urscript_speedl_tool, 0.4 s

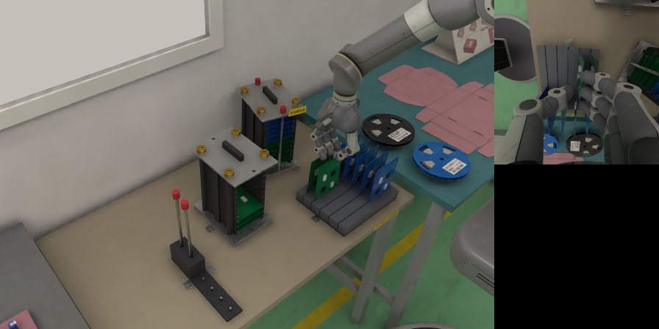R 262 861 1041, 1 100 1, -65 0 76, 10, tips 0 -18 176, 30 16 178, 0 16 178, -30 16 178. Base. Camera 1826, 1 66 75, 100 -1 0

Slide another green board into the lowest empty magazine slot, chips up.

speedl(in_tool([-0.001, 0.000, 0.014, 0.00, 0.02, 0.01]), a=5)
rq_move(237)
set_thumb([0.000, 0.000, 0.000])
set_index([0.000, 0.000, 0.000])
set_middle([0.000, 0.000, 0.000])
set_ring([0.000, 0.000, 0.000])
set_base([0.000, 0.000, 0.000])
